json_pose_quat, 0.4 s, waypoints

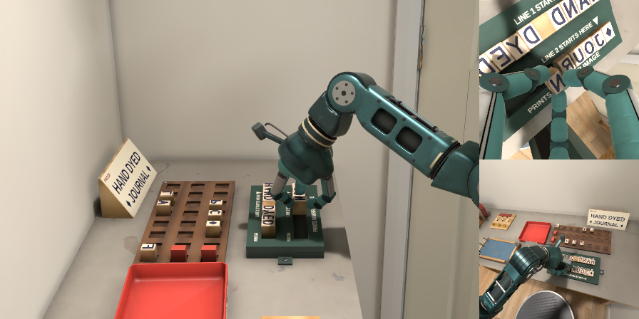R 231 -301 68, -13 -49 -86, -98 -7 19, 20, tips 0 -21 152, 12 7 150, -18 11 152. Camera 713 736 601, -31 -87 -37, -94 35 -3
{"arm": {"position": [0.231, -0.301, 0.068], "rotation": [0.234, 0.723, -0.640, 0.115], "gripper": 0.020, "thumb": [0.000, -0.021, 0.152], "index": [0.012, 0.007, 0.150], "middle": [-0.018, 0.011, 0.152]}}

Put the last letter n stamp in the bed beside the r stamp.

{"arm": {"position": [0.233, -0.308, 0.059], "rotation": [0.268, 0.738, -0.618, 0.039], "gripper": 0.006, "thumb": [0.000, -0.015, 0.150], "middle": [-0.012, 0.007, 0.150]}}
